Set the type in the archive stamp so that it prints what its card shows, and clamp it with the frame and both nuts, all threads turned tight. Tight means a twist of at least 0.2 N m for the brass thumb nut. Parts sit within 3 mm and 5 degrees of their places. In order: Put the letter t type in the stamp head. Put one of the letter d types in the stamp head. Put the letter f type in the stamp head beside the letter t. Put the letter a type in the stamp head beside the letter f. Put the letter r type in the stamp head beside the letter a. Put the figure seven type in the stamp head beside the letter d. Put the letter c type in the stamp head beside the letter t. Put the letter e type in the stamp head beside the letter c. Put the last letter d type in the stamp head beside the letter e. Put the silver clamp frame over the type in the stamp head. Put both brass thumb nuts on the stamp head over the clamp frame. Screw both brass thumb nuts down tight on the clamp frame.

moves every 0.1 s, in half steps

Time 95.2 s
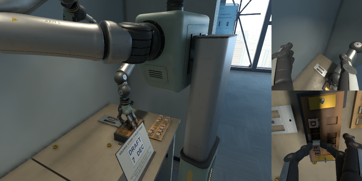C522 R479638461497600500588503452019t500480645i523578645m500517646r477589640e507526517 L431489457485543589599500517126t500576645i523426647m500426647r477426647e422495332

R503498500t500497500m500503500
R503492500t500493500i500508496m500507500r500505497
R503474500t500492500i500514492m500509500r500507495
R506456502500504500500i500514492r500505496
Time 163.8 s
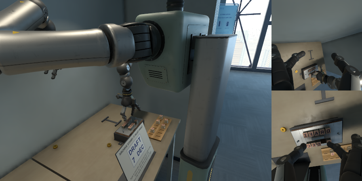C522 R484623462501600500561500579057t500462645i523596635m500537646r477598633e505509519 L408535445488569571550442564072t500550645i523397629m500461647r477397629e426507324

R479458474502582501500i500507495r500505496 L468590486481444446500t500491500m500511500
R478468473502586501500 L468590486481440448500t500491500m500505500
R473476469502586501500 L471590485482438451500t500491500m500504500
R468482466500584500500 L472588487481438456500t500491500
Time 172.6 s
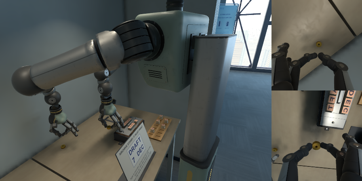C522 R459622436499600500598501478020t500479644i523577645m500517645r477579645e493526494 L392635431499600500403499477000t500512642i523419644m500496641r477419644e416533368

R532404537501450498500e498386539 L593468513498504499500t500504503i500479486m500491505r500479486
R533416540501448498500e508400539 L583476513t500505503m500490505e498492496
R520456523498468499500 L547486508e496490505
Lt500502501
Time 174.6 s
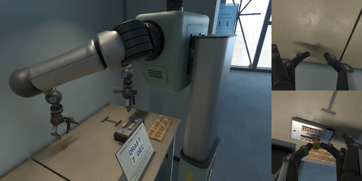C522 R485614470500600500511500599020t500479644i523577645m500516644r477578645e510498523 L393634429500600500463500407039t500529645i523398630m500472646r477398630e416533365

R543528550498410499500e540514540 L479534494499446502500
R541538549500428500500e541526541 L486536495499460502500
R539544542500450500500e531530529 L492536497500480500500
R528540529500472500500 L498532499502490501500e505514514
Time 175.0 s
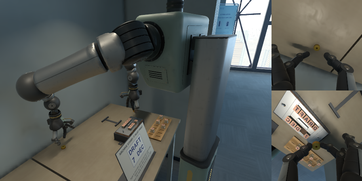C522 R494624481500600500456500590020t500479644i523577645m500516644r477578645e517502531 L389643428500600500493500400040t500529645i523398630m500472646r477398630e418538368

R515530516 L501524498502494501500
R506518505 L500516497
R504514501 L502514497
hold
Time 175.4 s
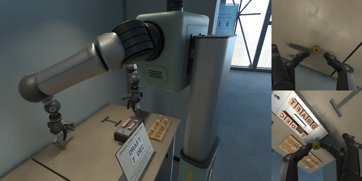C522 R495628482500600500455500589020t500479644i523577645m500516644r477578645e519506532 L389647427500600500494500400040t500530645i523398630m500472646r477398630e418540369

hold
hold
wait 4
L502498501
hold
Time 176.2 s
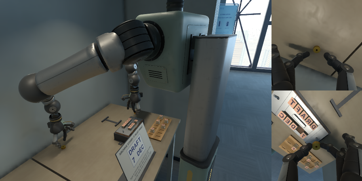C522 R495628482500600500455500589020t500479644i523577645m500516644r477578645e519506532 L388647427500600500494500400040t500529645i523398630m500472646r477398630e418540369

hold
hold
L503508500
L503518500
L504522501
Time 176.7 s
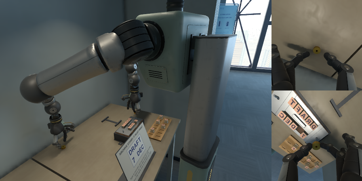C522 R495628482500600500455500589020t500479644i523577645m500516644r477578645e518506532 L388648427500600500494500400040t500530645i523398630m500472646r477398630e419541370

L503520500
L503518500500498500500
L503514500
L503508500
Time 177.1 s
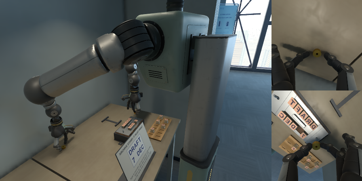C522 R495628482500600500455500589020t500479644i523577645m500516644r477578645e518506532 L389653428500600500495500400040t500530645i523398630m500472646r477398630e420543372

L503504500
L503502500
hold
hold
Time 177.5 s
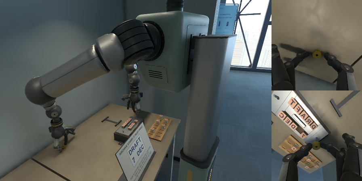C522 R495628482500600500455500589020t500479644i523577645m500516644r477578645e518506532 L389655427500600500495500400040t500530645i523398630m500472646r477398630e420544372

L503498500
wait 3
L503500500
L503502500
Rt500509498m500483493
L503502500
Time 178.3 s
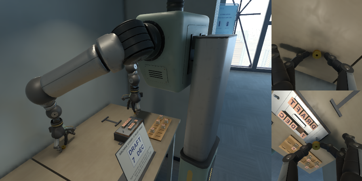C522 R495628482500600500455500589020t500478644i523577645m500516644r477578645e518506532 L389655427500600500495500400040t500529645i523398630m500472646r477398630e420544373

hold
hold
Rt500512496m500485493
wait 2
L501498498t500497500m500503500
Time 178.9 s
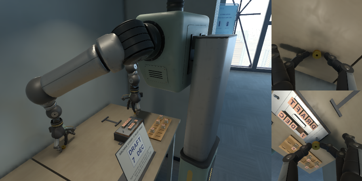C522 R495628482500600500455500589020t500478645i523577645m500515644r477578645e518506532 L389655427500600500495500400040t500530645i523398630m500472646r477398630e420544373

L501496498t500494500m500506500
Lt500490500m500509500
Lt500489500m500511500
Lt500498499m500503499
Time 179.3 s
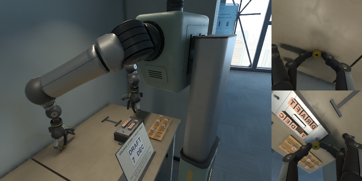C522 R495628482500600500455500589020t500478645i523577645m500515644r477578645e518506532 L388655427500600500495500400024t500522645i523398630m500480646r477398630e420544372

Lt500495498i500502502m500509497r500502502
Lt500490496i500506505m500516493r500506505
L503494500t500488496m500517493
L503482500t500488496i500506505m500517494r500506505
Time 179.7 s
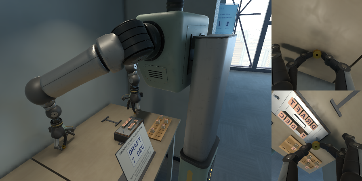C522 R495628482500600500455500589020t500478645i523577645m500515644r477578645e519506532 L388655427500600500495500400021t500521644i523401633m500483645r477401633e420544372

L503466500500502500500i500506505r500506505
L514444501500506500500i500506505r500506505
L531426506500512500500i500506504r500506504
L556426509499524502500
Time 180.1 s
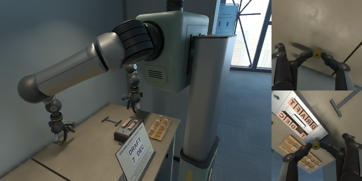C522 R495628482500600500455500589020t500478645i523577645m500515644r477578645e518506532 L390646428500600500492500400020t500520644i523408638m500482646r477408638e418539367

L579434515499534502500
L594450516498540499500e493478492
L597458518498544499500e490472507
L603468520498546499500e488468519
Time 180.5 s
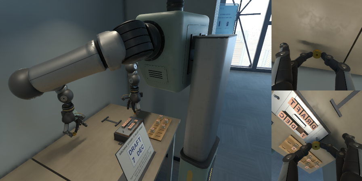C522 R495628482500600500455500589020t500478645i523577645m500515644r477578645e519506532 L409632431499600500462500407020t500520644i523415643m500483646r477415643e416533364

L606474520500546500500e489472527
L606478520500546500500e492478537
L604482519498546499500e493476550
L606486520498546499500e494476561
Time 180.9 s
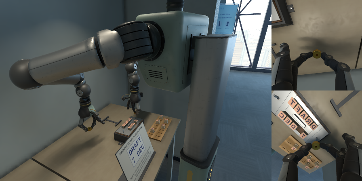C522 R495628482500600500455500589020t500478645i523577645m500515644r477578645e518506532 L432627436499600500432500426020t500520644i523415643m500483646r477415643e414527371

L606488520498546499500e499486564
L607490521500548500500e503488572
L606494520500548500500e509486584
L607496518498548499500e515492589
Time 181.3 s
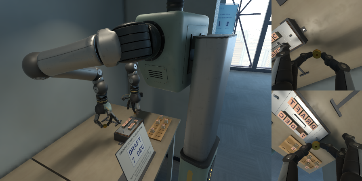C522 R495628482500600500455500589020t500478645i523577645m500515644r477578645e518506532 L454626440499600500411499454020t500520644i523415643m500483646r477415643e415524387

L604496519498546499500e524488598
L589500515500540500500e526490588
L569502512500530500500
L545506507501520498500
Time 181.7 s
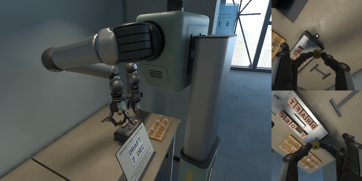C522 R495628482500600500455500589020t500478645i523577645m500515644r477578645e518506532 L473626444499600500401499483020t500520644i523415643m500483646r477415643e420523405

L523508503501510498500
L510508500
L504506498
L501504498500500500500
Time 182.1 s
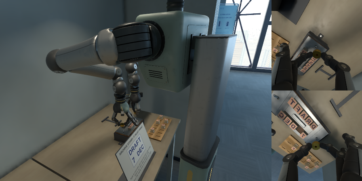C522 R495628482500600500455500589020t500478645i523577645m500515644r477578645e518506532 L477628445500600500401500487020t500520644i523415643m500483646r477415643e422525407

hold
hold
hold
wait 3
L501500498
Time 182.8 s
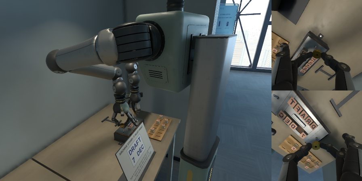C522 R495628482500600500455500589020t500478645i523577645m500515644r477578645e519506532 L476628445500600500401500487020t500520644i523415643m500483646r477415643e422525407

Rm500486494
hold
hold
R501510498 L505512496
R501522498 L511526496
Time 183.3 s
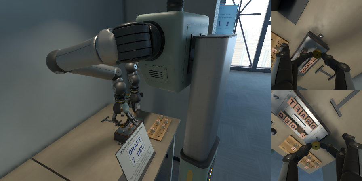C522 R495629482500600500455500589020t500478645i523577645m500515644r477578645e518507532 L477629444500600500401500487020t500520644i523415643m500483646r477415643e422526407

R501526498 L510528497
R500522500 L503524500
R503516500 L500516500
R503510500 L501510498
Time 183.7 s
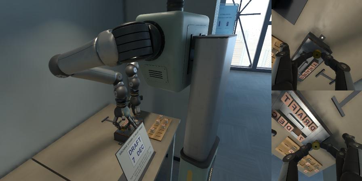C522 R495634482500600500455500589020t500478645i523577645m500515644r477578645e518511531 L478635444500600500401500487020t500520644i523415643m500483646r477415643e423530408

R503506500 L501506498
L503504500
R503504500 L502502501
R503506500 L502502501
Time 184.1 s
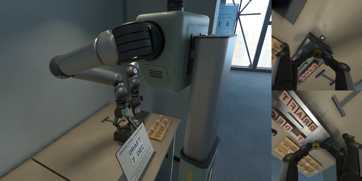C522 R495635483500600500455500589020t500478644i523577645m500515644r477578645e518511531 L478636444500600500401500487020t500520644i523415643m500483646r477415643e424531408

R501506498 L500504500
R501508498 L501504498
hold
hold
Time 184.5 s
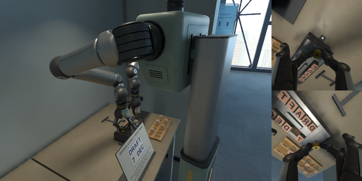C522 R496636483500600500455500589019t500479644i523577645m500515643r477578645e518512531 L478637444500600500401500487020t500520644i523415643m500483646r477415643e424532407

hold
hold
hold
R500500497
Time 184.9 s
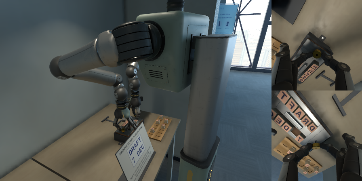C522 R496636483500600500455500589018t500479644i523577645m500515643r477578645e518512531 L478637444500600500401500487020t500520644i523415643m500483646r477415643e424532407

R501496498
R504496498
R506498499t500509497m500489496
R504500498t500505499m500495499r500499500
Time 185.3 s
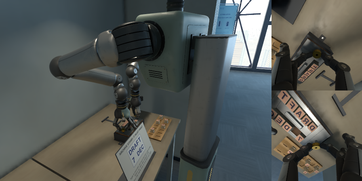C522 R496635483500600500455500589019t500479644i523577645m500515644r477578645e518512531 L478637445500600500401500487020t500520644i523415643m500483646r477415643e424532407

R504502498t500503499i500501500m500497499r500501500
R501504498i500502500m500496499r500502499
R501504498t500504499m500494499
R501504498m500495499
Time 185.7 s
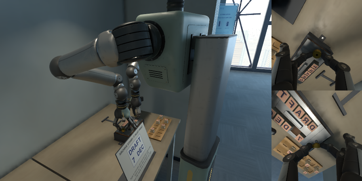C522 R496636483500600500455500589020t500479644i523579645m500516644r477579645e518512531 L478637445500600500401500487020t500520644i523415643m500483646r477415643e424532407

R501504498t500505499m500493498
R500504497t500506499m500491497
Rt500507498m500489496r500499501
Rt500508498i500499500m500488496
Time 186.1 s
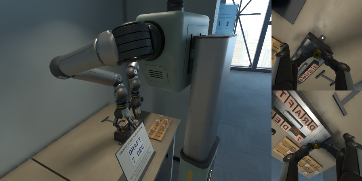C522 R496636483500600500455500589019t500479644i523579645m500516644r477579644e518513531 L478637445500600500401500487020t500520644i523415643m500483646r477415643e424532407

Rt500509497m500486495
Rt500511496i500499500m500484494
hold
Rt500510497
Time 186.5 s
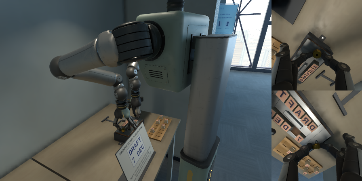C522 R496636483500600500455500589018t500480644i523578645m500515644r477578645e518513531 L478637445500600500401500487020t500520644i523415643m500483646r477415643e424532407

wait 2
R501500498
R501498498
R505498504
R510498507e519512512
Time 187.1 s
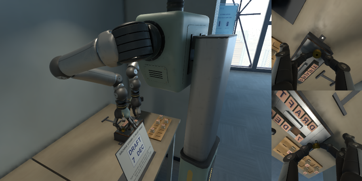C522 R496636483500600500455500589018t500479644i523578645m500515644r477578645e519512532 L478637445500600500401500487020t500520644i523415643m500483646r477415643e424532407

R509500504t500509497i500499500m500488496r500499500e522516517
R504502501t500505498m500494498e514514511
R503504500t500504499i500501500m500496499r500500499e504512501
R501504498m500494498r500501499
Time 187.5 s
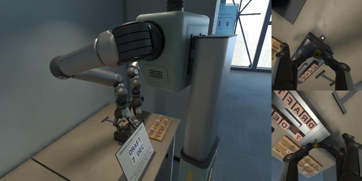C522 R497637484500600500455500589019t500479645i523577645m500516645r477577645e522515534 L478637445500600500401500487020t500520644i523415643m500483646r477415643e424532407

R503506500t500506498m500492497
R503506500t500507498m500490496r500501500
Rt500506498i500499500m500492497
Rt500505499m500494498
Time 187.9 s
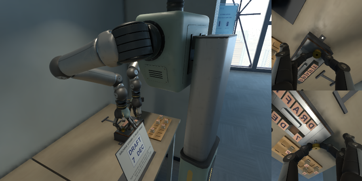C522 R497638484500600500455500589019t500479645i523578645m500515644r477579645e522516534 L478637445500600500401500487020t500520644i523415643m500483646r477415643e424532407

Rt500506499m500492498
Rt500507498m500490497
Rt500509497m500489496r500499500
Rt500510497m500487495
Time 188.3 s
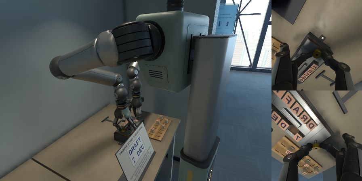C522 R497638484500600500455500589019t500479645i523578645m500515644r477578645e522516534 L478637445500600500401500487020t500520644i523415643m500483646r477415643e424532408

Rt500511496m500485494
hold
R501498498t500512496m500484494
R500486500
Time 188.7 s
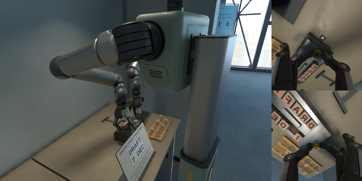C522 R497637484500600500455500589018t500479645i523578645m500515644r477577645e522516534 L478637445500600500401500487020t500520644i523415643m500483646r477415643e424532408

R503474502500502500500t500510497m500487495
R509464514500514500500t500506498i500499500m500492497r500500501
R518462529500530500500t500504499i500501500m500494498r500501500
R525476547500546500500r500501500e569498542
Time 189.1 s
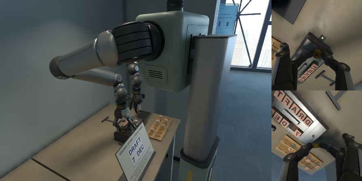C522 R499631487500600500465500594019t500479645i523577645m500516645r477578645e526511537 L478637444500600500401500487020t500520644i523415643m500483646r477415643e424532408

R532498557500556500500i500502499r500501499e583520543
R535522559500558500500r500502499e583534536
R531536556502554501500e578544526
R525552544502544501500e559548515
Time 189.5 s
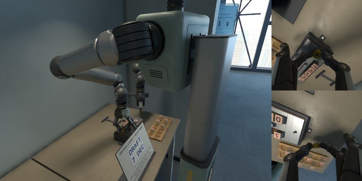C522 R506634500500600500506500600019t500479645i523579644m500516645r477580644e544518545 L478637445500600500401500487020t500520644i523415643m500483646r477415643e424532407

R517562533500534500500e535544504
R510566520500520500500t500506498m500492497e510544493
R507562508500508500500t500507498m500491497r500499500
R504548501t500508498i500499501m500489496
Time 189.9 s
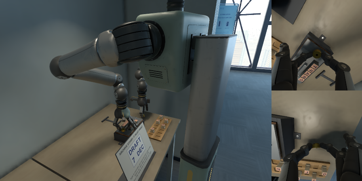C522 R508649506500600499523501597019t500479645i523579644m500516645r477580644e549527545 L478637445500600500401500487020t500520644i523415643m500483646r477415643e424532407

R501530498502500501500t500510497m500487495r500498501
R500516497t500508498m500489496
R500508497t500504499m500493498
Rr500501500
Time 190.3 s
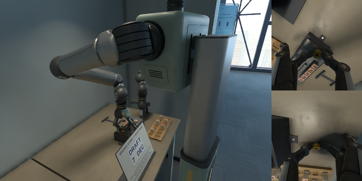C522 R508653506500600500524500597019t500479645i523579645m500515645r477578645e548530544 L478637445500600500401500487020t500520644i523415643m500483646r477415643e424532408

Rt500505498
Rt500507498m500490497
Rt500508497m500489496r500499500
R502500497t500509497m500487495
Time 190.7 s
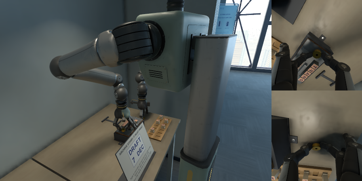C522 R508653506500600500523500597018t500479645i523578645m500515645r477579645e548530544 L478637445500600500401500487020t500520644i523415643m500483646r477415643e424532408

Rt500511496m500485494
Rt500512496i500499500m500483493
hold
Rt500509497m500487495
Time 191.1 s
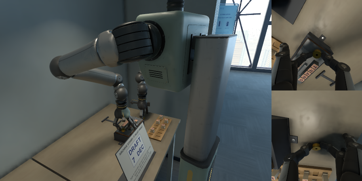C522 R508653506499600500524500597018t500480645i523577645m500515645r477578645e548530544 L478637445500600500401500487020t500520644i523415642m500483646r477415642e424532408

R501502498t500503499i500501500m500496499
Rt500499500m500501500
hold
Rt500499500
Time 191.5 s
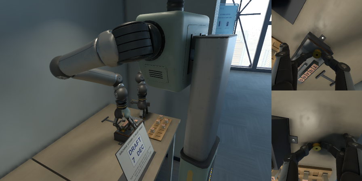C522 R508654506499600500523500597021t500479645i523579645m500518645r477578645e548530544 L478637445500600500401500487020t500520644i523415642m500483646r477415642e424532407

Rt500498500m500500499
Rt500496500m500502500
Rt500491500i500508496m500507500r500508496
R502498497t500490500i500514492m500508501r500514492
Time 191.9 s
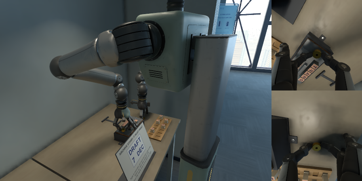C522 R508654506500600500524500597023t500478644i523579645m500519645r477578645e548530544 L478637445500600500401500487020t500520644i523415642m500483646r477415642e424532407

Rt500491501i500517489r500514492
Rt500495500i500513491m500504501r500513492
Rt500500501i500511492m500502501r500510493
Rr500508494
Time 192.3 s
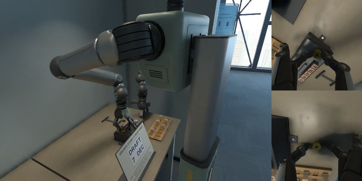C522 R508654506500600500523500597039t500469645i523598633m500526646r477597634e548530544 L478637445500600500401500487020t500520644i523415642m500483646r477415642e424532407

Rt500501500i500504496m500499500r500506495
Rt500506498i500500499m500491498r500501499
Rt500502500i500502498m500501500r500501499
R504500498i500502498m500503501
